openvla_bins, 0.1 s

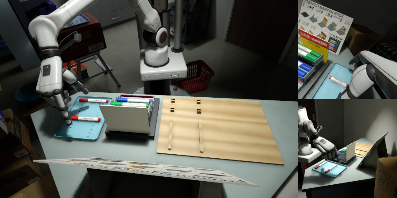R -280 23 724, 33 68 65, -13 72 -68, 97, tips 22 -13 176, 21 148 176, 9 62 105, -14 58 93, -30 55 84. Base. Camera 593, -7 -72 -69

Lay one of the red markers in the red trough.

128 129 129 128 128 128 182 128 132 129 128 127 128 128 128 128 128 128 128 128 128 128 128 128 128
